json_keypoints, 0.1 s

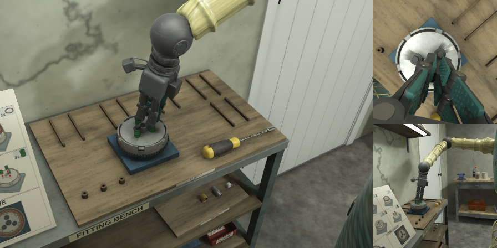R 717 -39 126, 21 9 -97, 41 -91 0, 9. Base. Camera 105 406 747, 56 -52 -65, -64 -77 6
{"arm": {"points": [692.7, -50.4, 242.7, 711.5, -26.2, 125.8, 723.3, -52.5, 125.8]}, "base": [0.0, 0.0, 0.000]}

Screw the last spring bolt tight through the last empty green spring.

{"arm": {"points": [693.0, -44.1, 241.7, 718.8, -33.0, 124.6, 719.4, -53.0, 124.5]}, "base": [-0.1, 0.0, 0.000]}
